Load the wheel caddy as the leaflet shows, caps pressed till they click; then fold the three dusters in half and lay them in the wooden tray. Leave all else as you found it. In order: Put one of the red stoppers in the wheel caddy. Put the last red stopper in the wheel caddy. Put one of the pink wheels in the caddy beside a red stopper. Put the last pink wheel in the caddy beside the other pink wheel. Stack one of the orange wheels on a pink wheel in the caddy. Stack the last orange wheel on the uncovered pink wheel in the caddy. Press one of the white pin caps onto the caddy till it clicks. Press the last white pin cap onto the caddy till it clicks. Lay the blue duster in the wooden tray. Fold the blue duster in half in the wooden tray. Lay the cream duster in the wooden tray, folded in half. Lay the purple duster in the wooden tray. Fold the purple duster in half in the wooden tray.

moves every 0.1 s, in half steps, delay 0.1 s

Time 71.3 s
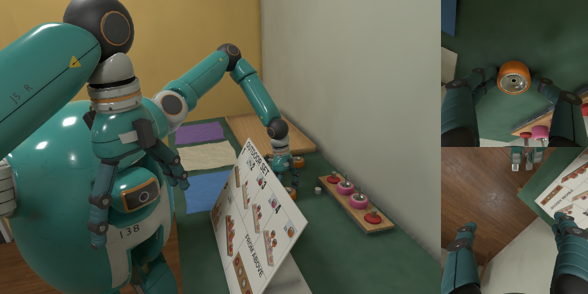C526 R470565341501600500556499583126t500425646i512574647m488574647e421541295 L547663485512598487576500565059t500539646i512463646m488463647e503549525

Lt500495500i500505500m500505500
Lt500495500i500505500m500505500
Lt500498500i500505500m500501500
Li500501500m500501500
Lt500495499i500503500m500504500
Lt500491498i500505499m500507499
Lt500490498i500506499
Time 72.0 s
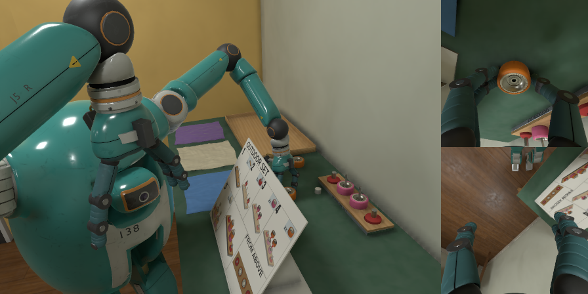C526 R470565341501600500556499583126t500425646i512574647m488574647e421541295 L547663485512598487576500565051t500534646i512467647m488466647e503549525

Lt500490498i500507499m500508499
hold
hold
L500482500
L500462500
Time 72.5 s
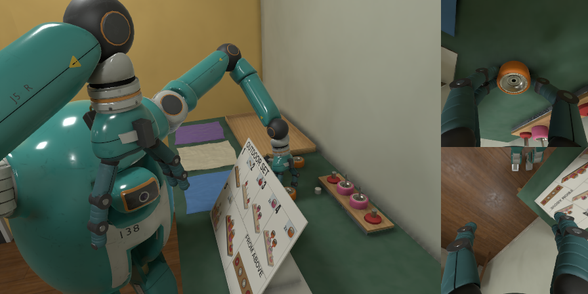C526 R470565341501600500556499583126t500425646i512574647m488574647e421541295 L547663485512598487576500565049t500533645i512468647m488467647e503549525

L504442498
L507432495
L515436492
L523448486
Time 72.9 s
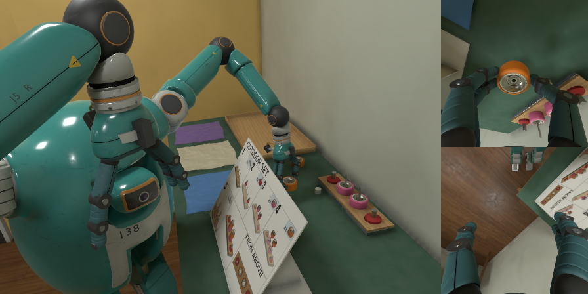C526 R470565341501600500556499583126t500425646i512574647m488574647e421541295 L548650485512598487576499565049t500533645i512468647m488467647e498544526

L540458477
L557460471
L569464463
L578470460
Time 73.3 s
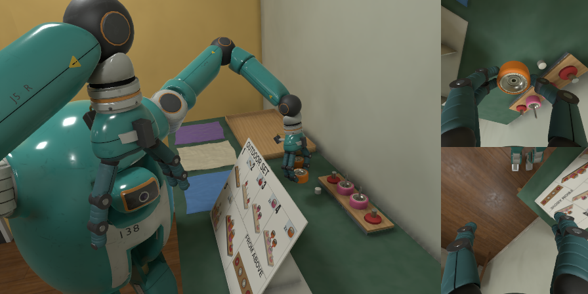C526 R470565341501600500556499583126t500425646i512574647m488574647e421541295 L556642481512598487576500565049t500533645i512468647m488467647e499544526

L582476458
L582480458
L579488461500500500500
Re501500501 L575496466e553536457
